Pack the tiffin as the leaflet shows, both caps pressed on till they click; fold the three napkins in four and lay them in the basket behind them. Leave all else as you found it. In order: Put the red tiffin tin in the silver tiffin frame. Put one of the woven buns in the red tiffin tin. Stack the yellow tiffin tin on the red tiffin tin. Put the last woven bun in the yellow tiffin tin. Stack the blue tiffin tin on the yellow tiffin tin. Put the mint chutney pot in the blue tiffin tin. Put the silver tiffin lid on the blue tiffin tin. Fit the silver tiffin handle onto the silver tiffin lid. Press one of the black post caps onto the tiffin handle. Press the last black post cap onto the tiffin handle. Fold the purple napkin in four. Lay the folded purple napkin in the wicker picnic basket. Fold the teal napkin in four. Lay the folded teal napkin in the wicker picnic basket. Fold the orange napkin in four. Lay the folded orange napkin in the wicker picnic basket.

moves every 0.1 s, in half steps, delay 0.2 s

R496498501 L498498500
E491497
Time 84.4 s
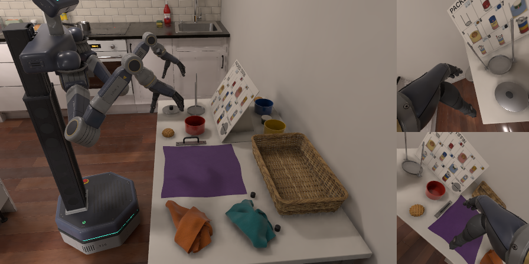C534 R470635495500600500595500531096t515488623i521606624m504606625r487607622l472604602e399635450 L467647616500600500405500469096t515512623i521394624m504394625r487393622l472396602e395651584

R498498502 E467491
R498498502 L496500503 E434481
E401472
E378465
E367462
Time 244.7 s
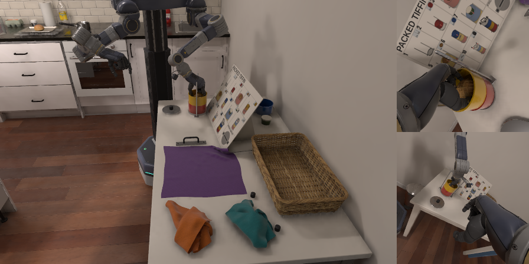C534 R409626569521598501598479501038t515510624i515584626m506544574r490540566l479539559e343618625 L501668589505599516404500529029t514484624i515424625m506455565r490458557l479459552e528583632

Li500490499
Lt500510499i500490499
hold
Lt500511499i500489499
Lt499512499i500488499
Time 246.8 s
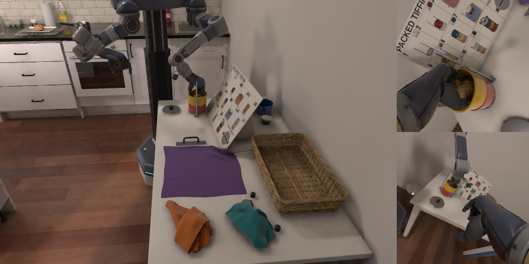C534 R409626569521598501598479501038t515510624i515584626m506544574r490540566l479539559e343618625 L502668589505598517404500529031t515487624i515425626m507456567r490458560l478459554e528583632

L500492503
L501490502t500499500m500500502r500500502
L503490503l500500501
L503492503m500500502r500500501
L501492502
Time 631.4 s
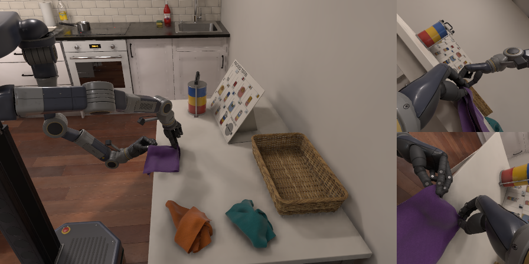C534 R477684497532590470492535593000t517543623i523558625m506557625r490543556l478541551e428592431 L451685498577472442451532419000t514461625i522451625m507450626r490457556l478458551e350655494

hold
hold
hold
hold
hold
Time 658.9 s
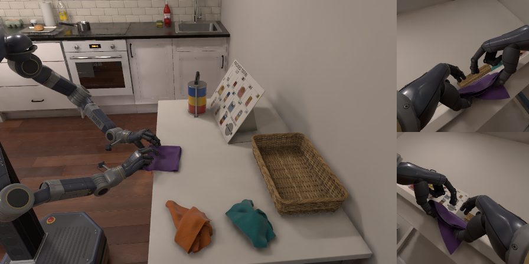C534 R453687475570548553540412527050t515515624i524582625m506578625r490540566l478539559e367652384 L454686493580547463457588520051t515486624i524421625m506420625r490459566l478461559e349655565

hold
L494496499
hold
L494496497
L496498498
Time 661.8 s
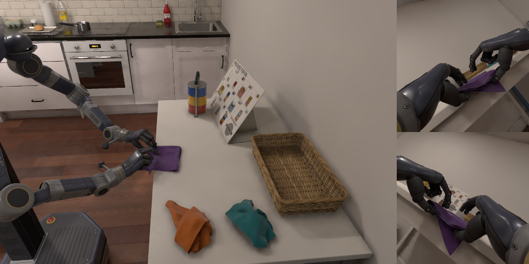C534 R453687475570548553540412527051t515514624i524580626m506580625r490540566l479539560e367652384 L450688494577553463452585523021t515471624i524434625m506435625r490460566l478461560e346655568

Lt500495500i500506500m500505500
Li500506500m500505500
Lt500496500i500506500m500505500
Lt499495500i500506500m500506500
Lt499495500i500506500m500506500
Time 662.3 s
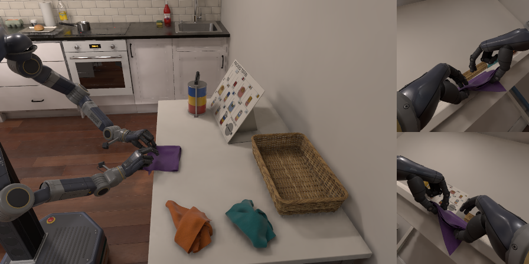C534 R453687475570548553540412527051t515514624i524580626m506580625r490540566l479539560e367652384 L450687494577553463452585523009t516465625i524442626m506442626r490460566l478461560e346655568

Lt500495500i500507499m500506500
Lt500493499i500507498m500507499
Li499505499m500504498
Lt501485495i497508497m499508495r500500498l501500498
Lt502477492i496511496m498511494r500500497l501500497
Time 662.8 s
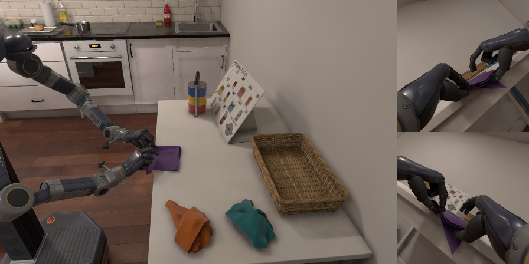C534 R453687475570548553540412527051t515514624i524580626m506580625r490540566l479539560e367652384 L450687494577553463452585523001t515464626i525449626m507447627r490460566l478461560e346655568

Lt502474490i496512495m498513493
Li496512495r500500497l501500497
Lm500513493r500500497
Ll501499498
Lr500500497l500500498
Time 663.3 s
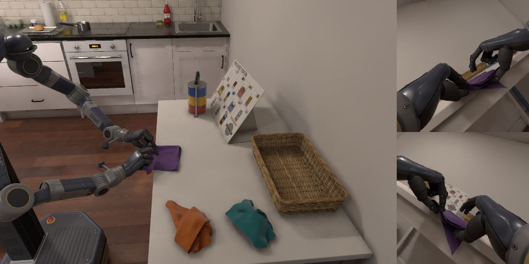C534 R453687475570548553540412527051t515514624i524580626m506580625r490540566l479539560e367652384 L450687494577553463452585523000t514463626i525449626m504448627r490460563l479461557e346655568

Ll500500498
Lr500499497l500500498
Ll500499498
Lr500499498
Rt500499500 Lr500499498l500499499
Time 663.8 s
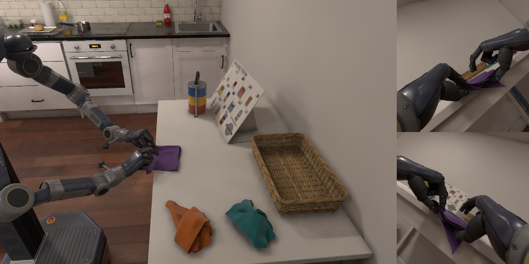C534 R453687475570548553540412527051t515514624i524580626m506580625r490540566l479539560e367652384 L450687494577553463452585523000t515463626i524449626m506448627r490460558l479460553e346655568

R496498500 Ll500499499
R492500497500502498500t500498500i500502500m500502500 Lr500499499
R486500495500504496500 Lr499498499l500499499
R481500492503506494500t500498500i500502500m500502500
R475500490503508492500t500498500i500502500m500502500
R471502489505508490500t500498500m500502500e478514500
R473506490505508490500t500496500i500503500m500504500
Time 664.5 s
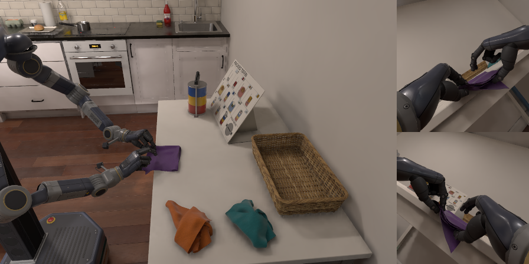C534 R451687474573545551538411525054t515512624i524582626m506582625r490540566l479539560e364654384 L450687494577553463452585523000t515463626i524449626m506448627r490457556l478458551e346655568

R477510490505508490500t500498500i500502500m500502500
R485512493505508488500t500495500i500505500m500505500
R490512497505506488500t500498500i500502500m500502500
R494514499505506490500t500494500i500505500m500505500
R496516498505506492500t500498500i500502500m500501500
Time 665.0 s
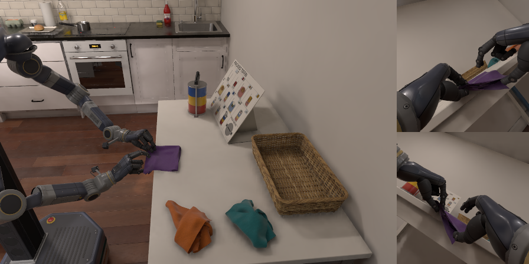C534 R445689471581536547531407518062t515508624i524585626m506586625r490540566l479539560e359659386 L450687494577553463452585523000t515463626i524449626m506448627r490457556l478458551e346655568

R498516500505504490500t500494500i500506500m500506500
R500514500505504490500t501498500i500502500m500502500
R500514502505506490500t501494500i500506499m500506500
R502512502505506490500t500498500i500502500m500502500
R510512503505504492500t500494500i500506500m500506500
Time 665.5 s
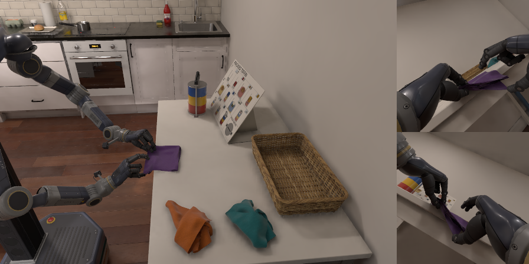C534 R445693471586527544523404513075t515502624i524592626m507592625r490540566l479539560e359662392 L450687494577553463452585523000t515463626i524449626m506448627r490457556l478458551e346655568

R518508506503502494500t500499500i500501500m500501500
R521504510503502494500t500496500i500504500m500504500
R523500512502502496500i500502500
R525498512502502496500t500496500i500503500m500504500
R525496512502502496500t500498500m500502500
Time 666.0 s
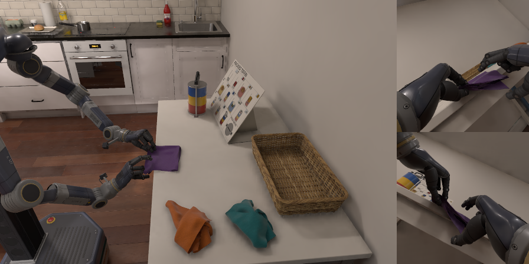C534 R449695473589519542517402508084t515497624i524597625m507596625r490540566l479539560e363663402 L450687494577553463452585523000t515463626i524449626m506448627r490457556l478458551e346655568

R523498510t500498500i500502500m500502500
R519498510500500496500
R513498507
R508496505502502498500
hold
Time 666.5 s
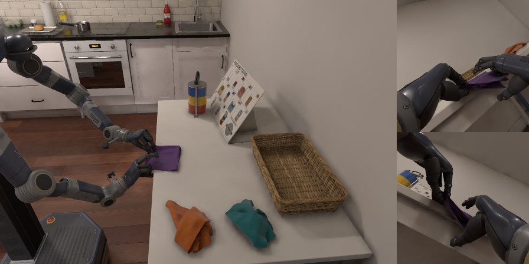C534 R456695476590515542513401507093t515493624i524601625m507600625r490540566l479539560e369662411 L450687494577553463452585523000t515463626i524449626m506448627r490457556l478458551e346655568

R500498500500500500500
hold
hold
hold
hold
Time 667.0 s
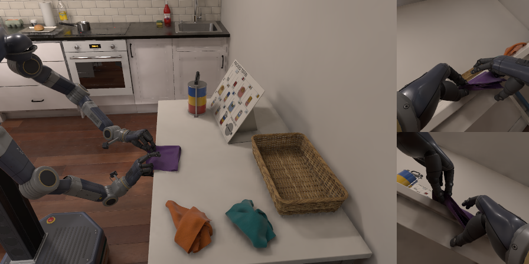C534 R457695477590514541513401506093t515493624i524601625m507601625r490540566l479539560e370662414 L450687494577553463452585523000t515463626i524449626m506448627r490457556l478458551e346655568

R496498498
R496498496
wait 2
R498496500
R498494500500500502500t500501500i500499500m500499500
R498490498498498504500
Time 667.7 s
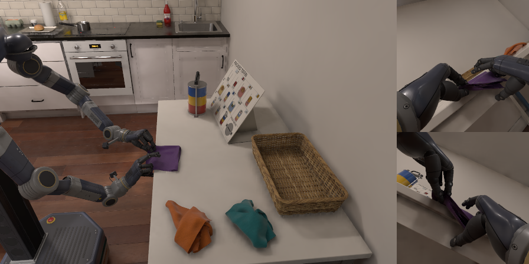C534 R457695476590514541513401506093t515493624i524601625m507601625r490540566l479539560e370662413 L450687494577553463452585523000t515463626i524449626m506448627r490457556l478458551e346655568

R496486496t500503500i500497500m500498500
R496484496500498504500t500506501m500498500r500500499l500500499
R496484496497496506500t500503500i500497500m500497500r499500500l501500500e499494468
R494482495497496506500t500505501l500500499e499492466
R495482493497496506500t500509501i500496501m500495500r500500498l500500498
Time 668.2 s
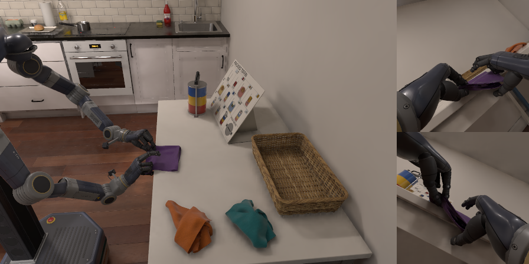C534 R457692476589517542516402507088t515496624i524598626m507599625r490540566l479539560e369662407 L450687494577553463452585523000t515463626i524449626m506448627r490457556l478458551e346655568

R494486495497496506500t500501500i500499500m500499500r501500500l500500501
R494488495495494508500t500505500i500497500m500497500r500500499l500500499
R492490495495494508500t500498499i500500499m500497500r500500501l500500501
R492490495495494508500t500502499i500497499m500495500
R494492497495494510500t500502500i500496500m500495500
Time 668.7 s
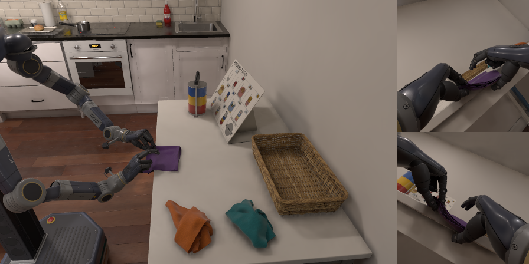C534 R455689475585525545522403512076t515503625i524594626m507594625r490540565l478539559e367660398 L450687494577553463452585523000t515463626i524449626m506448627r490457556l478458551e346655568

R494490497495496510500t500504500i500494500m500495500
R494490497493496509500t500502500i500498500m500499500
R496490498493496509500t500507500i500496500m500497500r500500499l501500499
R496492498495496510500t500504500i500495500m500495500r500500501l501500500
R496492498495496510500t500502500i500498500m500498500r500500501
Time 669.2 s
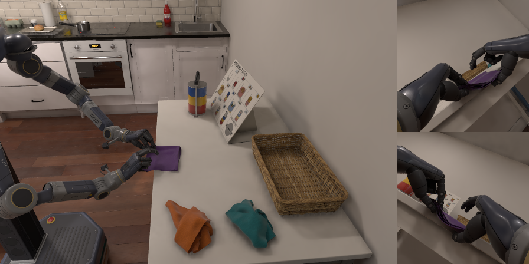C534 R454687474581535547530406518067t515506625i524589625m507588625r490540566l478539559e364658391 L450687494577553463452585523000t515463626i524449626m506448627r490457556l478458551e346655568

R496490500493496509500t500508499i500495500m500495499r500500499l500500499
R496492500495496508500t500500499i500499500m500499500r499500500l500500501
R498494500497498506500t500506500i500496500m500496500r500500499l500500499
Rt500499500r500500501l500500501
R498496500498500502500t500506500i500497500r500500499l500500499
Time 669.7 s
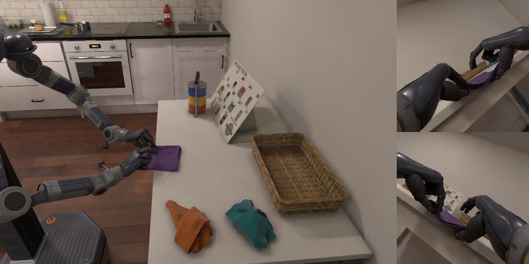C534 R453686474576544548537410524055t515513624i524583625m506583625r490540566l479539559e363656386 L450687494577553463452585523000t515463626i524449626m506448627r490457556l478458551e346655568

Rt500498500i500499500r500500501l500500501
hold
hold
R498500498t500499500
R496500498t500501500
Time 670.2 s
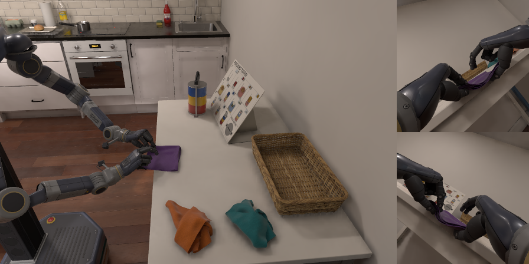C534 R453685474575546548539411525052t515513624i524581625m506581625r490540566l478539560e362656385 L450687494577553463452585523000t515463626i524449626m506448627r490457556l478458551e346655568

R494500497500498502500t500506500i500497500m500497500r500500499l501500499
R492502497t500503500l501500500
R492502495498498502500t500501500i500499500m500499500
R490502495498498504500t500506500i500497500m500497500r500500499l500500499
R490502495498498504500t500502500i500497500m500497500r500500501l499500500
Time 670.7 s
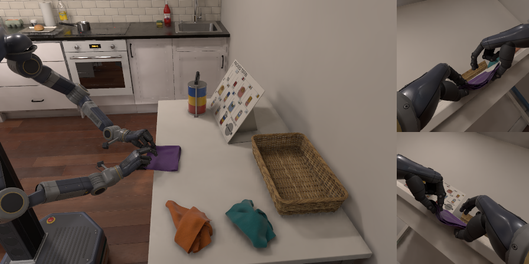C534 R453686474574547548539412525047t515516624i524578625m506579625r490540566l479539559e362656384 L450687494577553463452585523000t515463626i524449626m506448627r490457556l478458551e346655568

R490502495498498504500t500504500i500495500m500495500l500500501
R490502495498498504500t500503500i500495500m500495500r500500501l500500501
R490504495498498504500i500495500m500495500
R492502495498498502500t500504500i500495500m500495500
R492502495498498502500t500504500i500496500m500496500
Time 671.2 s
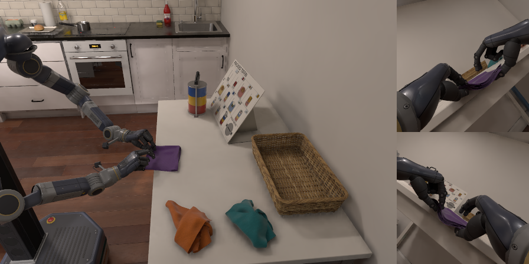C534 R450687472571551549542414528037t515521624i524573625m506573625r490540567l478539560e361655382 L450687494577553463452585523000t515463626i524449626m506448627r490457556l478458551e346655568

hold
Rt500504499i500497499m500498499r500500499l501500499
Rt499501500i500499500m500499500
Rt499503500i500496500m500496500
hold
Rt500504500i500496500m500496500l500500501
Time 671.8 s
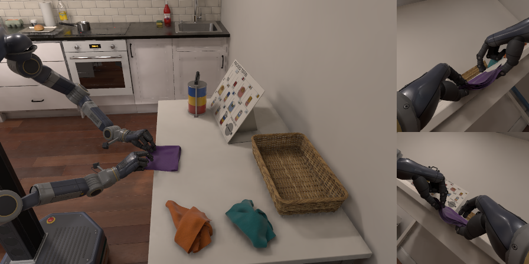C534 R449688472570552549543415530026t515526624i524567625m506567625r490540566l479539559e360655380 L450687494577553463452585523000t515463626i524449626m506448627r490457556l478458551e346655568

Rt500504500i500496500m500496500
Rt500504500i500496500m500496500
Rt500504500i500496500m500496500
Rt500504500i500495500m500496500
Rt500504500i500495500m500496500
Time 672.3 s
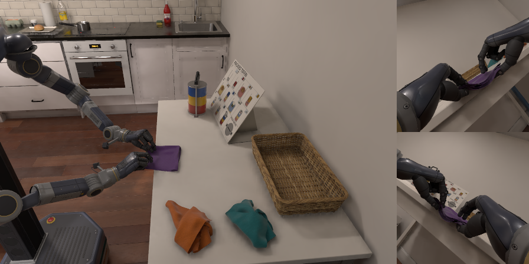C534 R449688471570552549543415530014t515532624i524560625m506561625r490540566l479539560e360655380 L450687494577553463452585523000t515463626i524449626m506448627r490457556l478458551e346655568

Rt500504500i500495500m500495500
Rt500504500i500495500m500495500
Rt500504500i500495500m500495500
Rt500504500i500495500m500495500
Rt500505500i500494499m500494500
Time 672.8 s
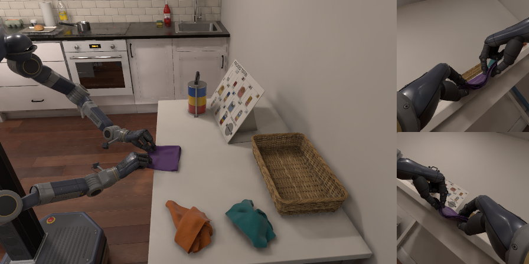C534 R449688471570552549543415530002t515537624i524554626m506554625r490540566l479539560e360655380 L450687494577553463452585523000t515463626i524449626m506448627r490457556l478458551e346655568

Rt500507499m500493499
Rt500509497i498494498m499495497l500500499
Rt501518494i497491497m499491495r500501498l500500498
Rt502526491i496488495m498487493r500500497l501500497
Rt502526490i496487495m498486493r500500497
Rr500500497l501501497
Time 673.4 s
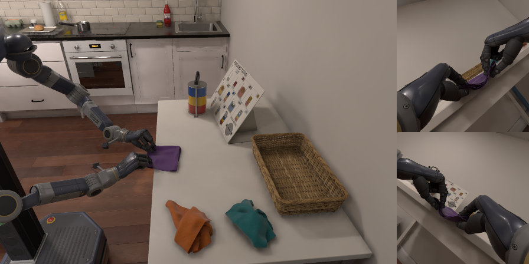C534 R449688472570552549543415530000t515536625i525550626m507552627r490540565l479539559e360655380 L450687494577553463452585523000t515463626i524449626m506448627r490457556l478458551e346655568

Rr500500497
Ri495490496r500500497l500500498
Rr500500497l500500498
Rl500500498
Rr500501497l500501498
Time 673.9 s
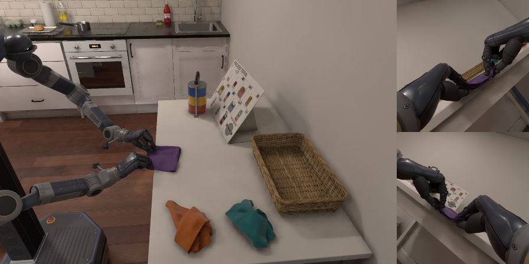C534 R449688472570552549543415530000t515537626i526548625m502550626r490540560l479540555e360655380 L450687494577553463452585523000t515463626i524449626m506448627r490457556l478458551e346655568

Rl500501498
hold
Rr499501499l500501499
R498496500500500502500l500501499 L500496500
R500492500r499502499 L500492500
R504482500498500502500e507492495 L502482500502500500500
R508472499 L506470503502498502500
